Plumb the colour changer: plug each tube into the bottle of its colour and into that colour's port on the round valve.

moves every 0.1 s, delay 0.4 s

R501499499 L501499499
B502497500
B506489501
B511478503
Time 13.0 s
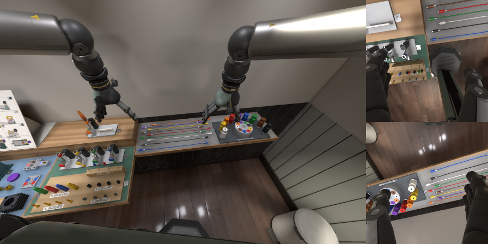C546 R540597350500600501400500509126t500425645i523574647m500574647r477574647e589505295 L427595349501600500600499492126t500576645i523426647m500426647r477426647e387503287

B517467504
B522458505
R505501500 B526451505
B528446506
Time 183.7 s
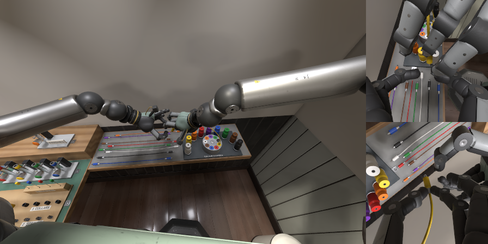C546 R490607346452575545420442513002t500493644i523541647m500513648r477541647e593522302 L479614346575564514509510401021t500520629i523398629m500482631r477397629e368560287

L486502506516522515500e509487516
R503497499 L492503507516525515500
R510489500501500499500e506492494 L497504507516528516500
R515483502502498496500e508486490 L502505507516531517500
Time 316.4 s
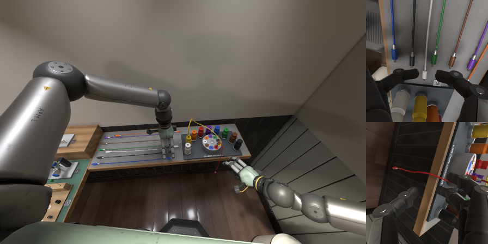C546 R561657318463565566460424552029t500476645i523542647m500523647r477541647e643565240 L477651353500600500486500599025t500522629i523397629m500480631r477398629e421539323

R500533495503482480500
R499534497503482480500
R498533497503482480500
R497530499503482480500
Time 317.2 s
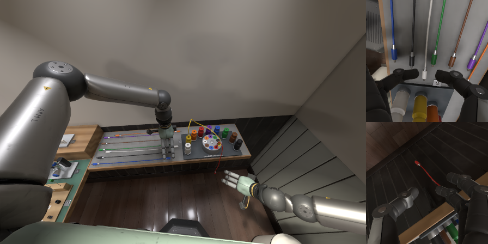C546 R564676311471578556411456515029t500476645i523542647m500523647r477541647e641570245 L477651353500600500486500599025t500522629i523397629m500480631r477398629e421539323

R494524508503483481500e483520523
R492524513502486484500e482522520
R490523519502489487500
R489520523501493492500
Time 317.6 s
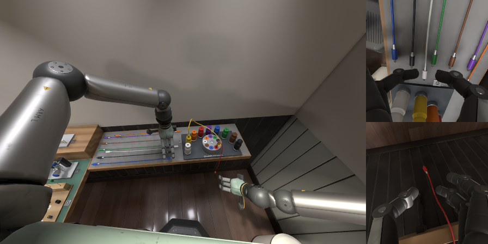C546 R562688314481583553402486487029t500476645i523542647m500523647r477541647e636577257 L477651353500600500486500599025t500522629i523397629m500480631r477398629e421539323

R489515523
R491511520
R493508515
R496504509
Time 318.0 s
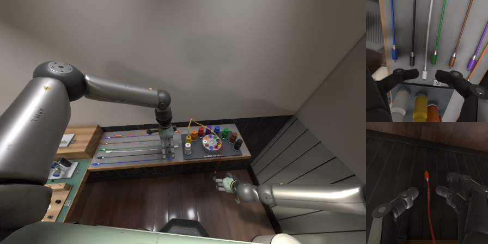C546 R559699321489584553406508467029t500476645i523542647m500523647r477541647e628586267 L477651353500600500486500599025t500522629i523397629m500480631r477398629e421539323

hold
hold
hold
R499506503501500499500
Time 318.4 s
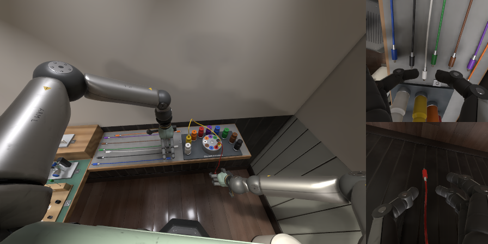C546 R556704329490585552406509467029t500476645i523542647m500523647r477541647e622591273 L477652353500600500486500599025t500522629i523397629m500480631r477398629e421539322

R499513508502500499500
R499517511502500499500
R499518511
R498516510501500499500
R499513507e487508508
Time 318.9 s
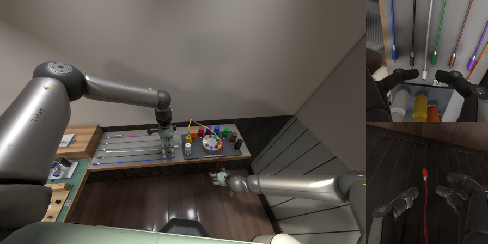C546 R556705330490584553406510467029t500476645i523542647m500523647r477541647e620592274 L477651353500600500486500599025t500522629i523397629m500480631r477398629e421539323

R499509504
R500505503
hold
hold
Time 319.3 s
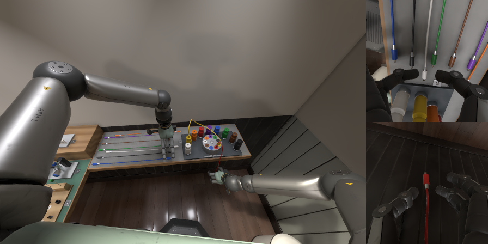C546 R555713335491583554406511467029t500476645i523542647m500523647r477541647e615597276 L477652353500600500486500599025t500522629i523397629m500480631r477398629e421539322

hold
R499499501500500499500
R498499502499501499500
R498498501499501499500
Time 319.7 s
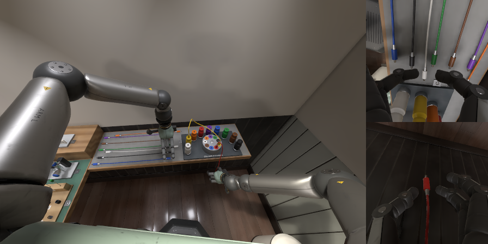C546 R555716337491583554406512467029t500476645i523542647m500523647r477541647e613598278 L477652353500600500486500599025t500522629i523397629m500480631r477398629e421539322

hold
R499499499
hold
Rt500509500m500492500
Rt500510501m500493501
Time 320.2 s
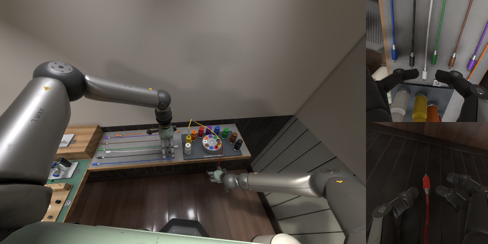C546 R555716337493584554406512468029t500476645i523542647m500523647r477541647e612598278 L477652353500600500486500599025t500522629i523397629m500480631r477398629e421539322

Rt500511500m500493500
Rt500509500m500492499
Rm500491498
Rm500491498
hold
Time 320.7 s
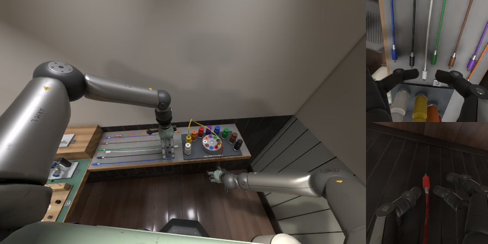C546 R555716337493584554406513468020t500481645i523542647m500518647r477541647e612598278 L477652353500600500486500599025t500522629i523397629m500480631r477398629e421539323

Rt500504499m500491498
Rt500506498m500491497
Rt500507498m500490497
Rt500509497m500488495
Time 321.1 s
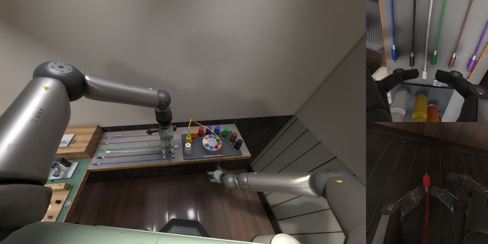C546 R555716337493584554406512468004t500488645i523542647m500510646r477541647e612598278 L477652353500600500486500599025t500522629i523397629m500480631r477398629e421539323

Rt500510496
Rt500510496
Rt500489500m500506500
Rt500492498m500506499
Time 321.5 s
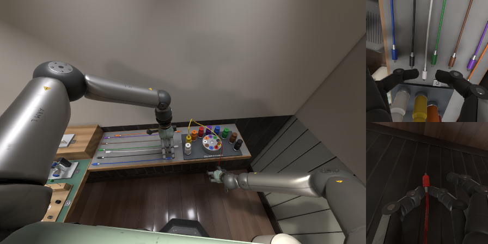C546 R555716337493584554406512468002t500489646i523542647m500509647r477541647e612598278 L477652353500600500486500599025t500522629i523397629m500480631r477398629e421539323

Rt500493497
Rt500490499m500506500
Rt500494501m500507501
Rt500497502m500505501
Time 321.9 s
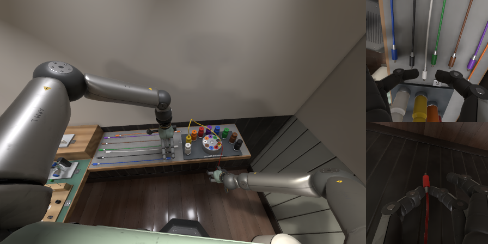C546 R555716337493584554406512468003t500489645i523542647m500509647r477541647e612598278 L477652353500600500486500599025t500522629i523397629m500480631r477398629e421539323

Rt500500501m500503500
hold
hold
hold
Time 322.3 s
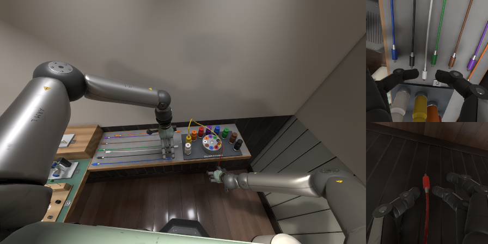C546 R555716337493584554406512468022t500478644i523542647m500518647r477541647e612598278 L477652353500600500486500599025t500522629i523397629m500480631r477398629e421539323

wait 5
R500499498500499500500
R500500497
hold
hold
R500499499
hold
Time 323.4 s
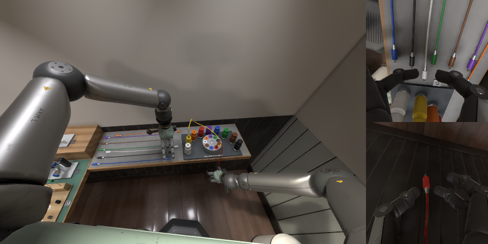C546 R555716337492584554406512467023t500478645i523542647m500519646r477541647e612598278 L477652353500600500486500599025t500522629i523397629m500480631r477398629e421539322

Rt500508500m500494501
Rt500511500
Rt500511500m500493500
Rm500491498
Rm500492498
Rm500493498
Rt500503499m500491497
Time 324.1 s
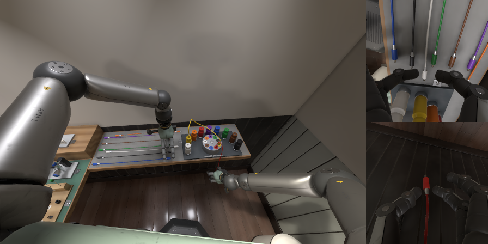C546 R555716337492584554406512467015t500483645i523542647m500516647r477541647e612598278 L477652353500600500486500599025t500522629i523397629m500480631r477398629e421539323

Rt500505499m500490497
Rt500506498m500490497
Rt500508497m500490496
Rt500510497m500488495
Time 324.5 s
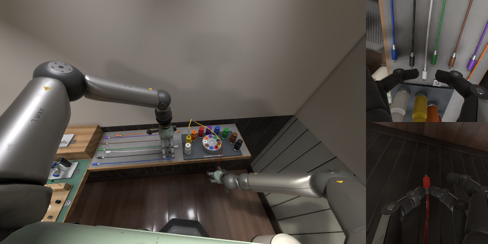C546 R555716337492584554406512467004t500489645i523542647m500510647r477541647e612598278 L477652353500600500486500599025t500522629i523397629m500480631r477398629e421539323

Rt500511496
hold
Rt500489500m500506500
Rt500492498
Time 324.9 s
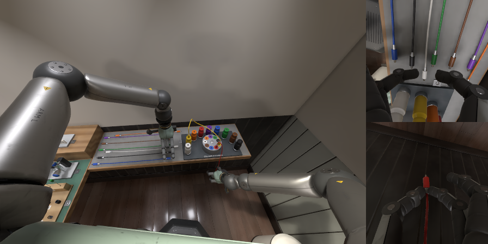C546 R555716337492584554406512467002t500489646i523542647m500509647r477541647e612598278 L477652353500600500486500599025t500522629i523397629m500480631r477398629e421539323

Rt500493497m500506499
Rt500490499m500506499
Rt500494501m500506500
Rt500496501
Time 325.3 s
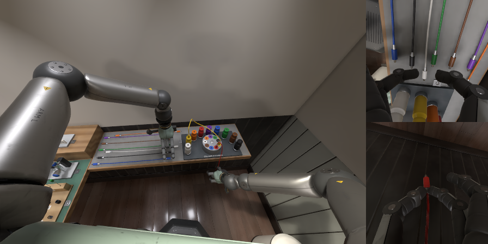C546 R555716337492584554406512467002t500490646i523542647m500509647r477541647e612598278 L477652353500600500486500599025t500522629i523397629m500480631r477398629e421539323

Rt500500501
hold
hold
hold
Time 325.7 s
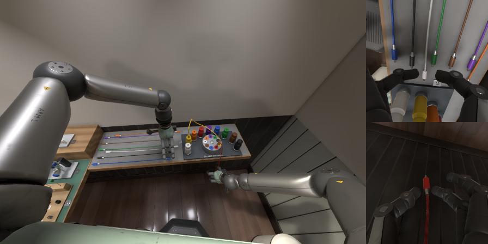C546 R555716337492584554406512467020t500479644i523542647m500517646r477541647e612598278 L477652353500600500486500599025t500522629i523397629m500480631r477398629e421539323

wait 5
R499499500501500500500
R499499501502500500500
hold
hold
hold
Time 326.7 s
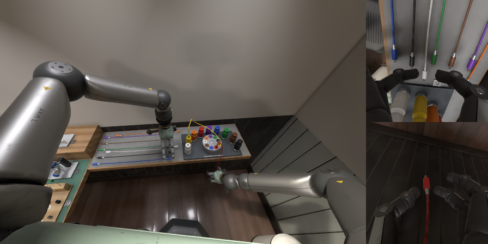C546 R555716337492584554406512467023t500479645i523542647m500519647r477541647e612598278 L477652353500600500486500599025t500522629i523397629m500480631r477398629e421539323

Rt500511500m500493500
hold
Rt500510500m500493500
Rm500492499
Rm500493499
Rt500502500m500492498
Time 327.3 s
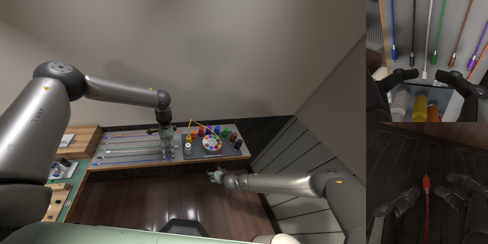C546 R555716337492583555406513467020t500480645i523542647m500518647r477541647e612599278 L477652353500600500486500599025t500522629i523397629m500480631r477398629e421539323

Rt500504499m500490497
Rt500506498m500490496
Rt500508497m500489495
Rt500509496m500488494
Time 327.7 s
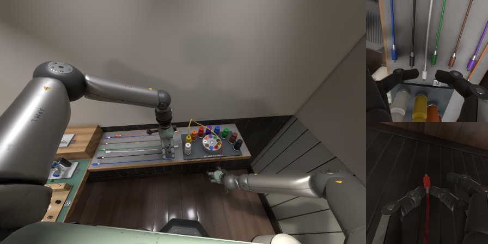C546 R555716337492583555406513467004t500489645i523542647m500511647r477541647e612599278 L477652353500600500486500599025t500522629i523397629m500480631r477398629e421539323

Rt500510495
hold
hold
hold
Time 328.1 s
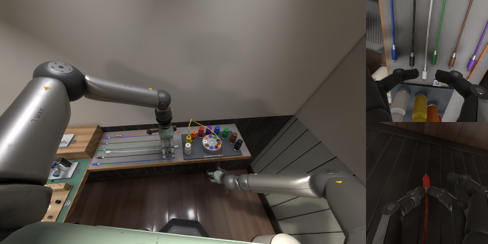C546 R555716337492583555406513467002t500489646i523542647m500509647r477541647e612599278 L477652353500600500486500599025t500522629i523397629m500480631r477398629e421539323

hold
hold
hold
hold
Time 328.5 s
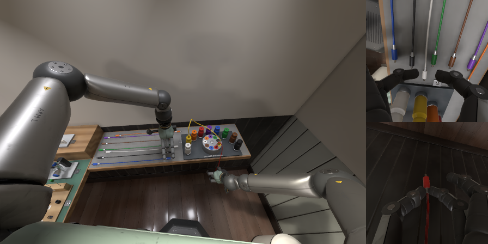C546 R555716337492583555406513467002t500490645i523542647m500509646r477541647e612599278 L477652353500600500486500599025t500522629i523397629m500480631r477398629e421539323

hold
R500492491
R501484482
R502478477
R501475476
R501471477500499500500
R501468480500498501500e519480491
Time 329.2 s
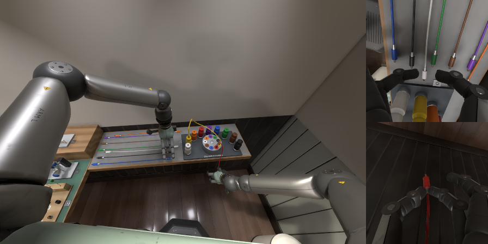C546 R555715336492583555406513467002t500490645i523542647m500509646r477541647e613598277 L477652353500600500486500599025t500522629i523397629m500480631r477398629e421539322

R501463485499497502500
R500459490498495502500
R500456494498494502500
R500456496499494503500
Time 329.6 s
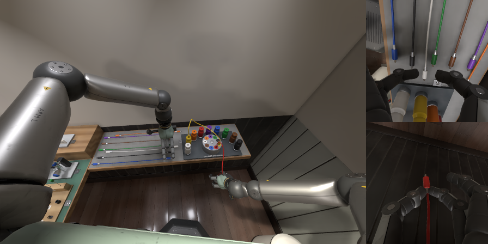C546 R556704326492583555407513467002t500490645i523542647m500509646r477541647e621592272 L477652353500600500486500599025t500522629i523397629m500480631r477398629e421539323

R500456498499493503500e515471488
R500456498498493503500
R500456498498493503500
R499456498498494502500
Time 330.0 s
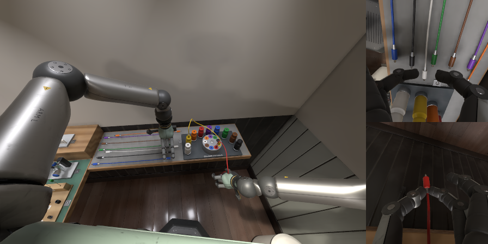C546 R556684321485584552409509459002t500490645i523542647m500509646r477541647e630581267 L477651353500600500486500599025t500522629i523397629m500480631r477398629e421539323

R498457499498495502500
R496457502498495502500
R494456505499496501500
R491458507499497501500e497481509
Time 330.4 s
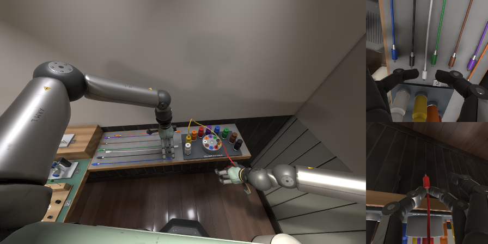C546 R556665320476584548414504450002t500490645i523542647m500509646r477541647e637569260 L477652353500600500486500599025t500522629i523397629m500480631r477398629e421539323

R489459509e496480515
R487459511
R486460511
R486459512
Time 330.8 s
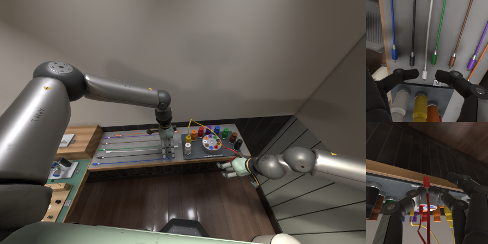C546 R554647322471585545417501444001t500490645i523542647m500509646r477541647e639560256 L477652353500600500486500599025t500522629i523397629m500480631r477398629e421539323

R486460512
R485460513500501499500
R485463515500503499500e483475526
R484466518500505500500e481476526
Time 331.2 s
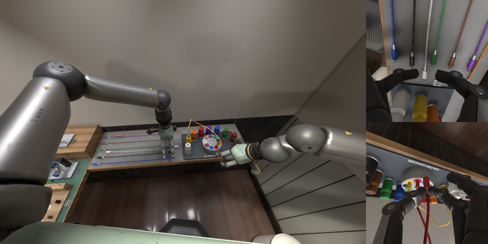C546 R549629326470585544417500444001t500490645i523542647m500509646r477541647e637552263 L477651353500600500486500599025t500522629i523397629m500480631r477398629e421539323

R484469522500508500500e477476528
R483472525500510500500
R483475527500512500500
R483479528500514500500
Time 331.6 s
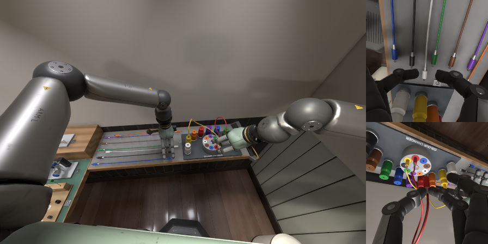C546 R543612333472585545416500446001t500490645i523542647m500509646r477541647e632542272 L477651353500600500486500599025t500522629i523397629m500480631r477398629e421539323

R483482529500516500500
R484485530500518500500e460477527
R486492527499521500500e456471523
R489498525499522501500e456473519
